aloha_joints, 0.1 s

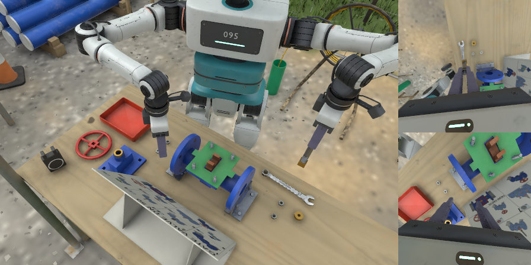R joints 97 36 -92 99 -85 91 -50, 464 -149 194, 0 0 -100, 92 40 0, 72. L joints 123 60 -105 105 -70 100 -67, 419 308 303, 0 0 -100, 93 -36 0, 11. Torso joints 352. Base. Camera 991 87 962, -61 -13 -78, -24 97 3
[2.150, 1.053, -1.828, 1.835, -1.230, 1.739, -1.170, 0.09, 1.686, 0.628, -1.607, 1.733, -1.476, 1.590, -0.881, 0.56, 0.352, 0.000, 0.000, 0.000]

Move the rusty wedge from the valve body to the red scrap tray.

[2.150, 1.053, -1.827, 1.833, -1.228, 1.740, -1.171, 0.00, 1.703, 0.465, -1.589, 1.659, -1.446, 1.597, -0.520, 0.56, 0.352, 0.000, 0.000, 0.000]
